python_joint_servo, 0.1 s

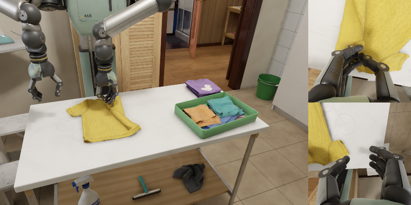R joints 115 52 -126 119 -69 6 -117, 457 -283 919, 0 1 -100, 0 -100 -1, 49, tips 0 -35 145, 23 32 147, 0 32 147, -23 32 147. L joints 96 2 -114 96 -65 4 -74, 453 -42 849, 0 -1 -100, 22 -97 1, 0, tips 0 5 143, 23 -1 144, 0 -11 148, -23 -1 144. Torso joints 732. Base. Camera 1362 -164 1374, -80 32 -51, 35 94 3
right.servo_j([2.008, 0.903, -2.205, 2.069, -1.196, 0.105, -2.042])
right.gripper.move(0.049)
right.move_thumb(0.000, -0.035, 0.145)
right.move_index(0.023, 0.032, 0.147)
right.move_middle(0.000, 0.032, 0.147)
right.move_ring(-0.023, 0.032, 0.147)
left.servo_j([1.681, 0.043, -1.985, 1.672, -1.139, 0.064, -1.295])
left.gripper.move(0.000)
left.move_thumb(0.000, 0.005, 0.143)
left.move_index(0.023, -0.001, 0.144)
left.move_middle(0.000, -0.011, 0.148)
left.move_ring(-0.023, -0.001, 0.144)
torso.move(0.732)
base.move(0.000, 0.000, 0.000)

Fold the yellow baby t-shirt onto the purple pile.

left.servo_j([1.659, 0.062, -1.989, 1.685, -1.104, 0.030, -1.302])
left.move_thumb(0.000, -0.002, 0.139)
left.move_middle(0.000, 0.000, 0.144)
